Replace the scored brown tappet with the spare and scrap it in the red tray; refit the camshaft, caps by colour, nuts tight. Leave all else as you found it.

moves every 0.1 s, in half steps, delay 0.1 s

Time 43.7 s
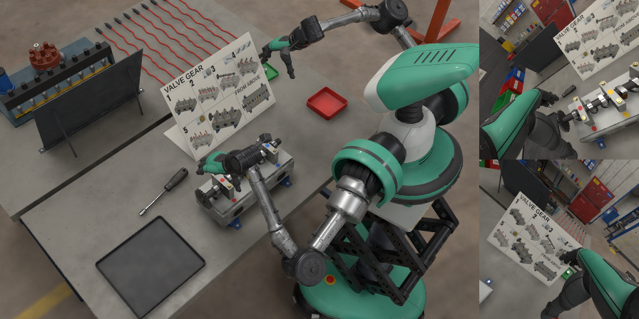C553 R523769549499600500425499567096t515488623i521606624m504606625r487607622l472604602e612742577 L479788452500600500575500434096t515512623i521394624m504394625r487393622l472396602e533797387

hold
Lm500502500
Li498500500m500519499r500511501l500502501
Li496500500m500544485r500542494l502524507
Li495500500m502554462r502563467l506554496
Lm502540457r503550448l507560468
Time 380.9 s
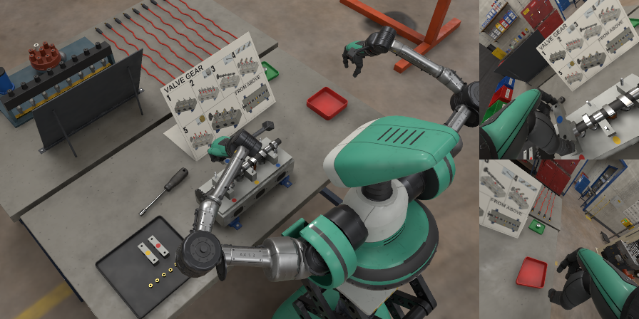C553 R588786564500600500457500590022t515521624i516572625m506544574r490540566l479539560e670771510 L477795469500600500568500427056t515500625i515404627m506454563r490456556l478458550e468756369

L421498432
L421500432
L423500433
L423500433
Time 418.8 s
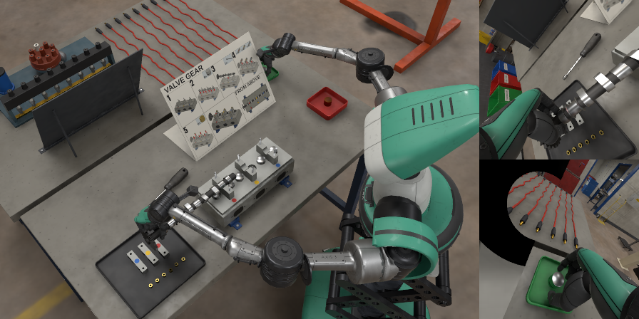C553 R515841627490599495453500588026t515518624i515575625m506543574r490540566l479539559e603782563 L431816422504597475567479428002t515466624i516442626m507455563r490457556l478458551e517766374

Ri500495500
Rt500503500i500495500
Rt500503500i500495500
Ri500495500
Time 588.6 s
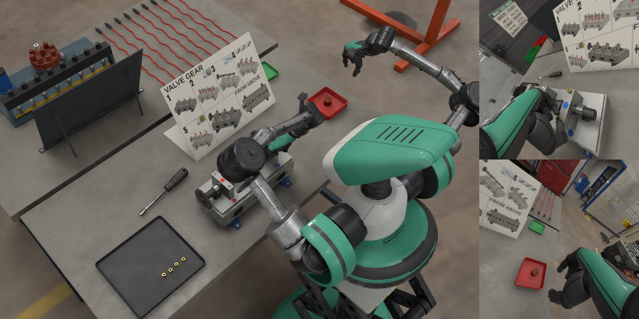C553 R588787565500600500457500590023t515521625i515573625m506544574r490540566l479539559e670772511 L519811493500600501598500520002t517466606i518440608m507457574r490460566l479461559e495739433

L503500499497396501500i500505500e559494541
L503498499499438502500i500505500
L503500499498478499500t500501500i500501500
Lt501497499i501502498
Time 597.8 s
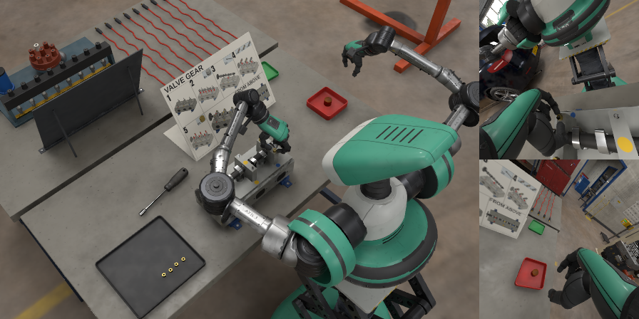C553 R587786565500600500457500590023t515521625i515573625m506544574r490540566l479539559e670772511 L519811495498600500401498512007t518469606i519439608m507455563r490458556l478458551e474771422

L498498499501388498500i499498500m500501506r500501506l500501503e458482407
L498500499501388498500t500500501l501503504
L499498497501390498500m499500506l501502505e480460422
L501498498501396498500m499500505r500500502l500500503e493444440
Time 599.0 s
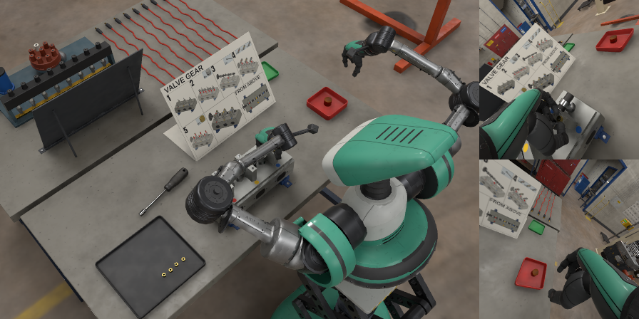C553 R588786565500600500457500590023t515521625i515573625m506544574r490540566l479539559e670772511 L519811494501600500552499415008t518469607i518437608m506456574r490460566l478461560e477742409

L503498499499386504500e568468592
L503500497499386504500
L503500497499388504500t499495500i500505500e565496582
L503500497497388501500
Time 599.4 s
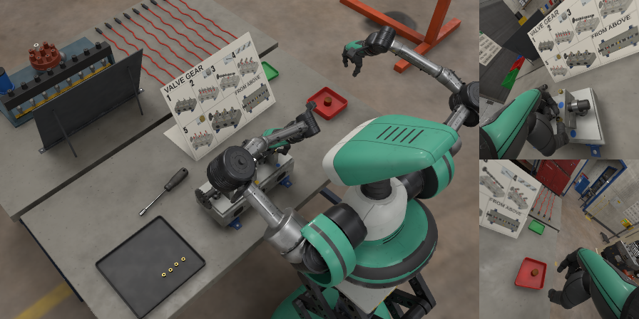C553 R588787565500600500457500590023t515521625i515573625m506544574r490540566l479539559e670772511 L519811493501600501596500471008t518469607i518437608m506456574r490460566l479461560e487738423

L503500497497388501500t500496500i501505500e555512563
L505500498497388501500t501502499i501505500e561502553
L504500500497412501500i501505500e555492536
L503498499498456499500i500503500
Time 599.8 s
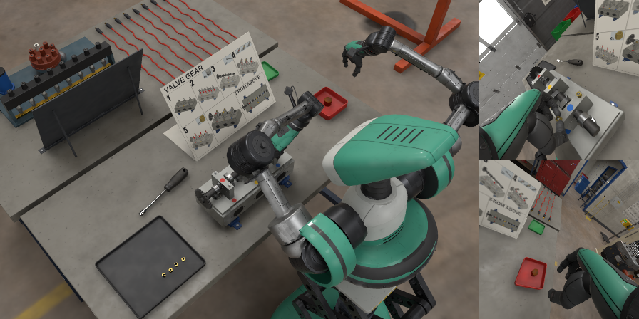C553 R588787566500600500457500590023t515521625i515573625m506544574r490540566l479539559e670772511 L520811493500600500584500554003t518468606i519443609m506456574r490460566l479461560e502738437

Lt500498499i500502498l500500499
Lt500494498i501505496m500500497r500500497l500500497
Lt500492497i501507495
L502500501500524500500t501491496i502509495m500500497r500500497l501500497
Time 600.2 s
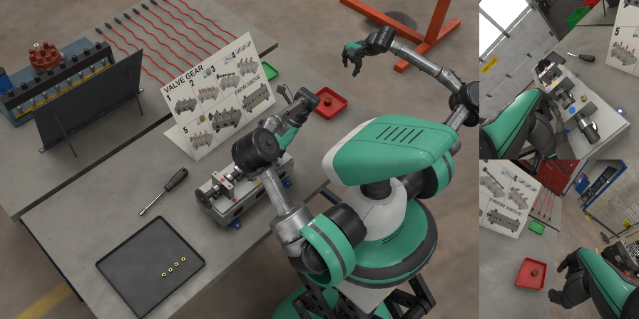C553 R587786565500600500457500590023t515521625i515573625m506544574r490540566l479539559e670772511 L520811493500600500581500558001t518466605i519444608m506456572r490460563l479461557e502738437

L500500500500568500500i502509494m500500497r500500497l501499498
L497498501500600500500t500490496i502511494m500500497l501499498e470474455
L497498501500612500500m500500497r500500497l500500498
L497498501500612500500i501512494m500500497l500500498e448484434
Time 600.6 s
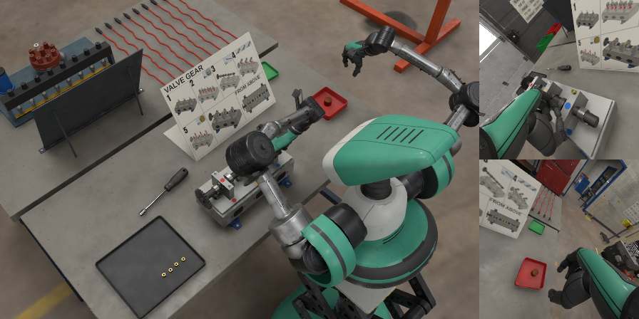C553 R588786565500600500457500590023t515521625i515573625m506544574r490540566l479539559e670772511 L519811493500600500600500499000t518465606i520444608m506456568r491460560l479460555e496734429

L497500501498610499500m500500497r500499497l500500498
L497500501498610499500e436506420
L497500501501612498500t501490495m500500497r499499498l500499498
L497500501501612498500e432536415
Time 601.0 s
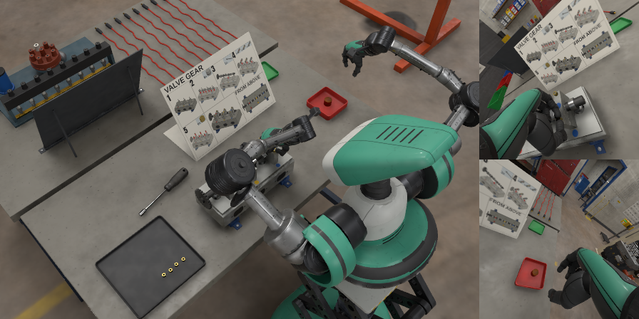C553 R588787565500600500457500590023t515521625i515573625m506544574r490540566l479539559e670772511 L519810494500600499574500433000t518465606i519445609m506456565r491459558l479460553e486734417

L499500502501610498500
L499500502501604498500i502511492m500499499r500499499l500499499e452546435
L499500502501594496500
L499500502501588498500
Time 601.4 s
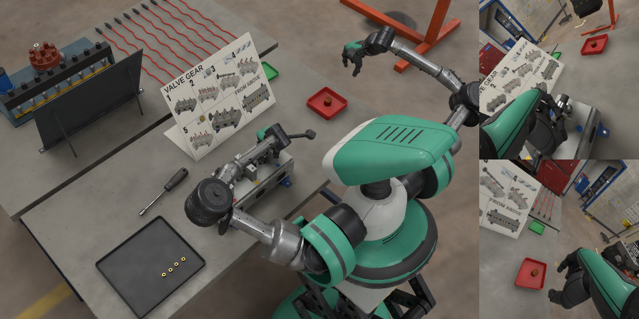C553 R588787565500600500457500590023t515521625i515573625m506544574r490540566l479539559e670772511 L519811494499600499496499400000t518465606i520445609m506455563r490458556l478458551e472745400

L499500502501586498500
L499500502501584498500
L499500502499588497500
L500500500499596497500
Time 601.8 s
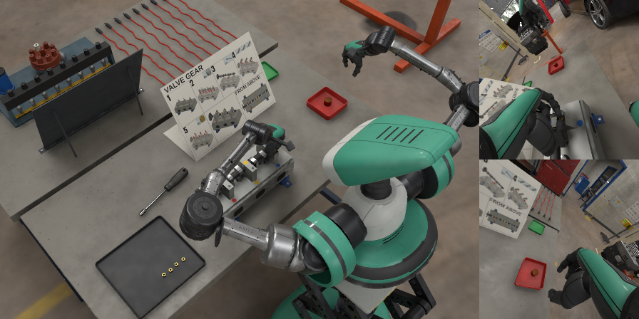C553 R588786565500600500457500590023t515521625i515573625m506544574r490540566l479539559e670772511 L519811494499600500437499422000t519465606i521445609m506455563r490458556l478458551e468758401

L500500500499604497500
L502500501499608497500e519540580
L502500501499612497500
L500500500499612497500e543518595
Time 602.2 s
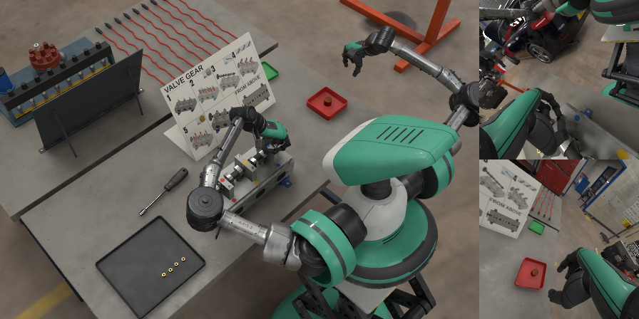C553 R588786565500600500457500590023t515521625i515573625m506544574r490540566l479539559e670772511 L520810494499600501400499490001t521465606i521444609m506455563r490458556l478458551e471767416

L500500500496612499500
L501500503498612499500e562502591
L501500503498596499500t498494497i500509495r500499500
L500500504497550501500t499499499i500502499r500499500
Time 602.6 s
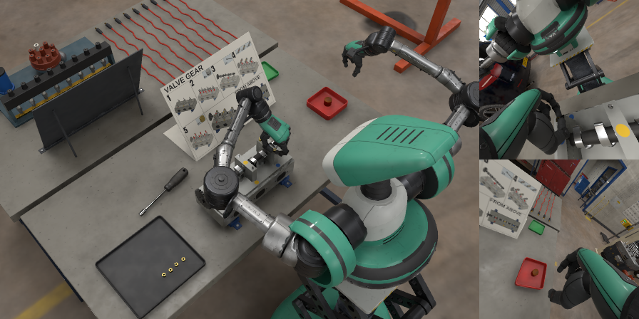C553 R588786565500600500457500590023t515521625i515573625m506544574r490540566l479539559e669772511 L520811493500600501423500563000t523463606i520444609m506455563r490458556l478458551e482768433

L500500506497496501500t498502500i500499500r500501500
L500500506497440501500t498504501i500498500r500501500e472498466
L499500504497416501500t498504501
L499498502498444499500t500504502i501498500
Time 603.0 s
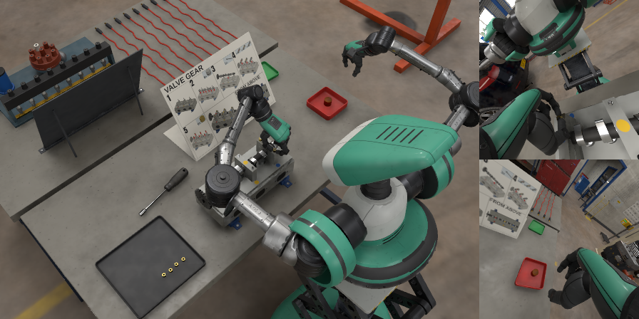C553 R588787566500600500457500590023t515521625i515573625m506544574r490540566l479539559e670772511 L520811494499600500408499538002t522466606i520441609m506455563r490458556l478458551e478768428

Lt499505501i500494499m500501503r500501502l500501501
Lt497502500i499494499m500501507r500501506l501503503
L501500498t497501499i498497499m500502507l501502505
Lt497500499i498500500m500500506l500501503
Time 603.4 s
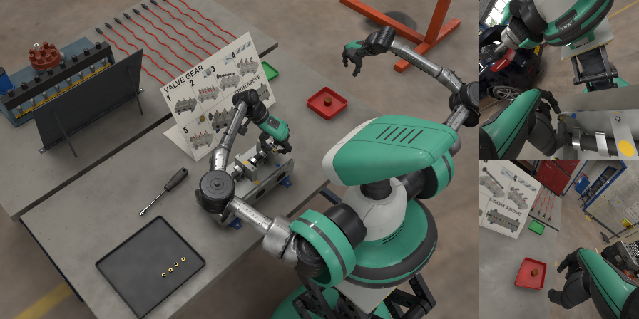C553 R588786566500600500457500590023t515521625i515573625m506544574r490540566l479539559e670772511 L520811495500600500405500530008t519469607i519436608m506457569r490459561l479461554e476769426

Lm500500505r500500502l500500502
Li499501500r500500502l500500502
L500500500500498500500
L499500502500470500500r500500502l500500502
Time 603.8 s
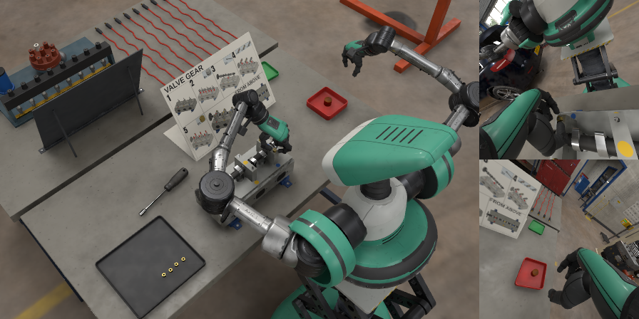C553 R588786565500600500457500590023t515521625i515573625m506544574r490540566l479539559e670772511 L520811494500600500405500530008t518469606i518437608m506457574r490459563l478461557e476769426

L497500501500430500500r500500502l500500502e468490443
L496498499500406500500
L497498497500398500500r500500501l501500502e465476412
L499498497500396500500
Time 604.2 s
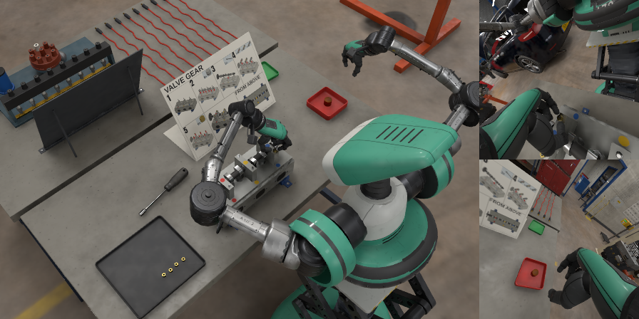C553 R588786565500600500457500590023t515521625i515573625m506544574r490540566l479539559e670772511 L519811495499600499402499479008t518469606i518437608m506457574r490459565l478461559e471767416

L500498500502398501500t500499500i500501500
L500498500503430499500t500495500i501505500e494464453
hold
L500500500500498500500i501505500
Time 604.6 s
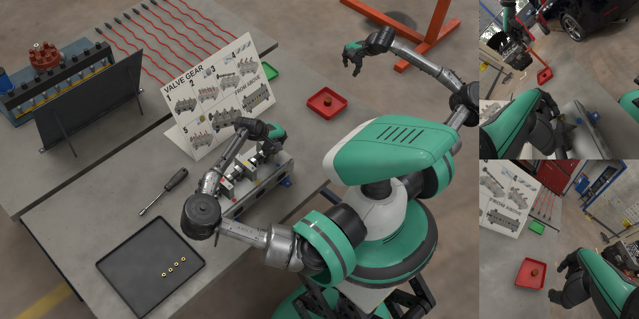C553 R588786565500600500457500590023t515521625i515573625m506544574r490540566l479539559e670772511 L519810494500600500431500428002t518466606i519441608m506457574r490459566l479461560e467759402

L500500500500506500500t500502500i500505500
L502500501500528500500t500503500i500505500
L502500501500556500500t500501499i500501499
L502500501500572500500t500495497i501505496m500500499r500500499l500500498
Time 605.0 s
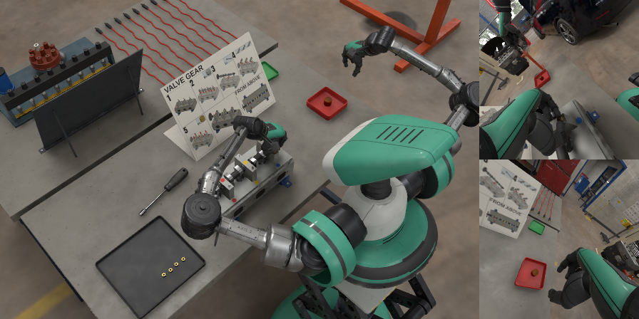C553 R588786565500600500457500590023t515521625i515573625m506544574r490540566l479539559e670772511 L519811495500600500421499438002t518468607i518444609m506457574r490459566l479461560e467761403

L500500500501576498500t501491496i502508494m500500498r500500498e515522552
L501500498501550498500t500493497i501506496m500500498
L501500498500514500500t500499500i500500498m499500500r499500500
L501500496500496500500t499503501i499495500m500500502r500500502l500500501
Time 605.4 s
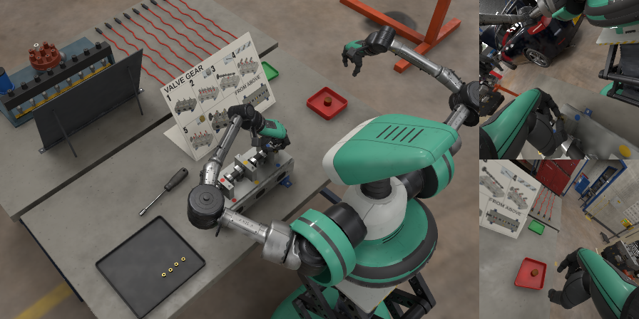C553 R588787566500600500457500590023t515521625i515573625m506544574r490540566l479539559e670772511 L519811495500600500403500476000t518465605i519444608m507457572r490459564l479461558e470766413

L499498497500494500500t499504501i499493500m500500502r500500502l500500502
Lt500504501i499494501
hold
L502500501500498500500i500499500
